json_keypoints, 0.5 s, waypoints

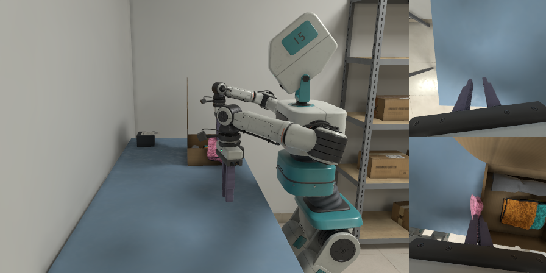R 368 -428 153, 0 6 -100, 1 -100 -6, 3. L 387 345 158, 0 0 -100, 20 -98 0, 28. Base. Camera 487 1413 611, -2 -97 -24, -100 2 0
{"right": {"points": [368.4, -435.0, 273.0, 368.0, -416.9, 153.8, 368.4, -439.8, 152.5]}, "left": {"points": [386.7, 344.9, 277.8, 391.5, 321.1, 157.8, 382.1, 368.5, 157.8]}, "base": [0.0, 0.0, 0.000]}

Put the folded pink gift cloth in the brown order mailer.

{"right": {"points": [366.4, -525.9, 248.3, 365.5, -495.8, 131.7, 365.8, -515.6, 128.3]}, "left": {"points": [386.8, 344.9, 277.8, 391.6, 321.1, 157.8, 382.2, 368.5, 157.7]}}
